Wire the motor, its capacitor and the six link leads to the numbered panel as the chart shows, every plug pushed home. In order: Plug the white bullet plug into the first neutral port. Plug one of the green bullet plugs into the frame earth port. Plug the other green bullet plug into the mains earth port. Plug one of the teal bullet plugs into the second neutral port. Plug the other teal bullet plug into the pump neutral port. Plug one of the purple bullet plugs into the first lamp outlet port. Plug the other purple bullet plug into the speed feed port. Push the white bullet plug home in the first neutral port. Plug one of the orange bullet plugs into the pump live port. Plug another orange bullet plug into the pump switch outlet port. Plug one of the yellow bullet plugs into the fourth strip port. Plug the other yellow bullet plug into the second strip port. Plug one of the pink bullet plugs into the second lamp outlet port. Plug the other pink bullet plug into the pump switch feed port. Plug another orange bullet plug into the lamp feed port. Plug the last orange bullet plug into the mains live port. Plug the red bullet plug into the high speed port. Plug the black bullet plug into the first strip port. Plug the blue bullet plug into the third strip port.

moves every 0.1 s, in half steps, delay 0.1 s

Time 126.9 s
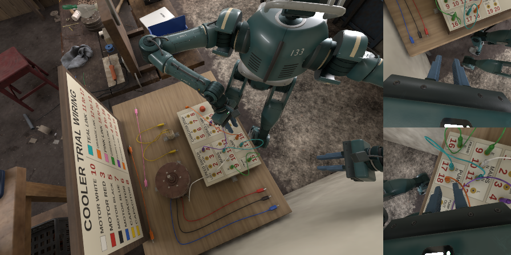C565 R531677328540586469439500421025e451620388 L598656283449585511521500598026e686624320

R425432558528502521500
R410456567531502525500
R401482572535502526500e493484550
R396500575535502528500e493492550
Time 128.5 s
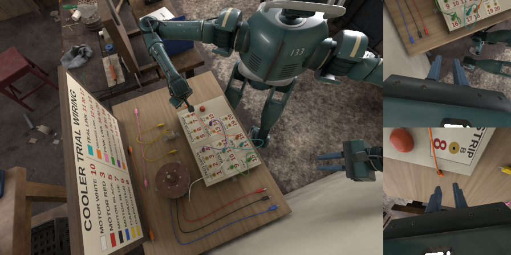C565 R472691371492596527431514429025e445624422 L598656283449585511521500598026e686624320

hold
R504508501494502503500
R513522506487508504500
R520534509483512505500
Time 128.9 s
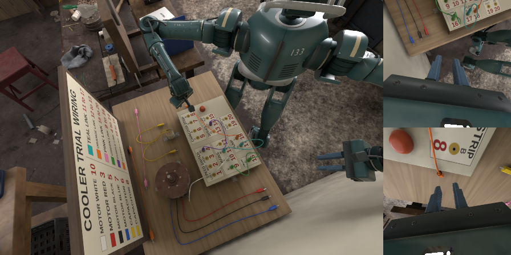C565 R473693371491597524430511429025e445625423 L598656283449585511521500598026e686624320

R520536511481514505500
R516536509485512505500
R507534505
R500530502498500500500
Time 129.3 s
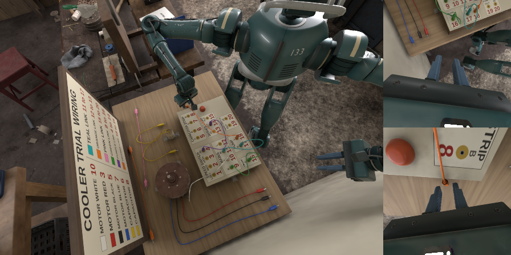C565 R477700373490599513424500435025e446627428 L598656283449585511521500598026e686624320

R498524502e499500496
R500514500e500498498
Re500498498
hold
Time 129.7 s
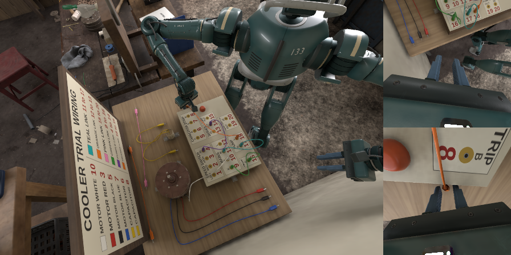C565 R477705373489599513424500435025e446628427 L598656283449585511521500598026e686623320

hold
hold
R500500500500500500475
hold
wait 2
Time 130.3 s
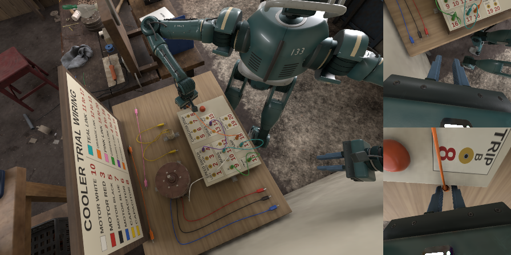C565 R477705373489599513424500435016e446628427 L598656283449585511521500598026e686623320

hold
hold
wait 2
R504462497
R509420494497498496500
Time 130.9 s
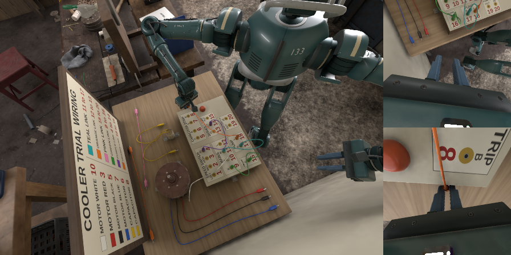C565 R477704373490599513424500435012e446628427 L598656283449585511521500598026e686623320

R520396488494490489500
R529390483493484483500
R541384477490476479500
R551386469491472481500e496464480
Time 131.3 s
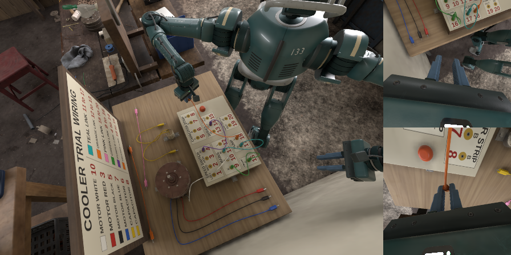C565 R482681370497600507430503429012e446625431 L598656283449585511521500598026e686623320

R564394460491468485500e498444445
R577404452492466489500e500436423
R592426445494464487500e506436408
R599452440493464483500
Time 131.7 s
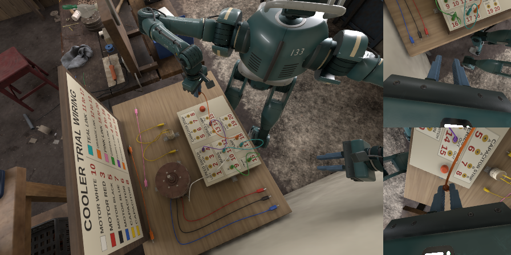C565 R496660361506600501450504414012e446615421 L598656283449585511521500598026e686624320

R604488435489466473500
R606524434487468462500
R595560440483470452500
R579584451480476447500e490566479
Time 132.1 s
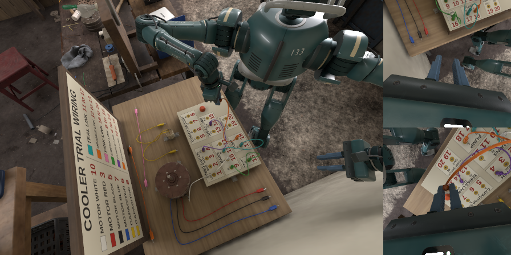C565 R518660348528596498474506404012e449609401 L598656283449585511521500598026e686624320

R560598463481482453500e490568492
R542600472483488464500
R525594483491494481500
R513580492
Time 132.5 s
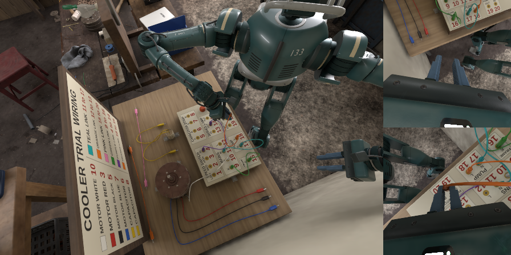C565 R530680341556583493487500401012e447623397 L598656283449585511521500598026e686624320

R506546497
R502518500
hold
hold
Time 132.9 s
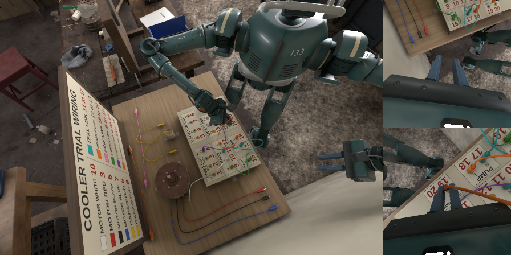C565 R531689340557582493487500401012e448629395 L598656283449585511521500598026e686624320

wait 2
R500508500498498498500
R502518500497498496500
R502518500
R500512500
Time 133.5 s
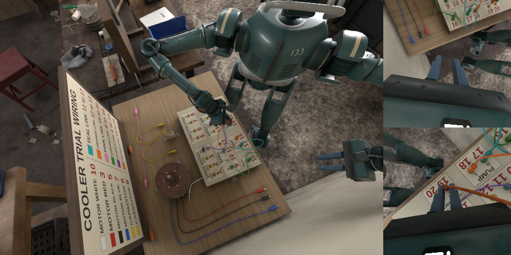C565 R531691340558581492488499401012e448630395 L598656283449585511521500598026e686624320

R500508500498500500500
R500510500
R500514500
R500518498
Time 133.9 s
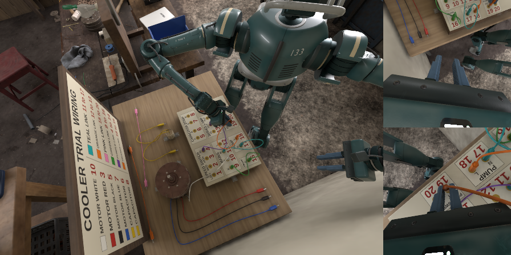C565 R531693340558581492488498401012e448631395 L598656283449585511521500598026e686624320

R500522498
R500522498
R500524498e503500491
R500520498e503498491
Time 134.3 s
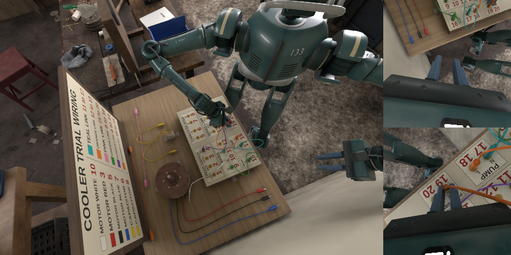C565 R531695340558581492488498401012e448632395 L598656284449585511521500598026e686624320

Re503508493
R500518498
R500510498
R500504498
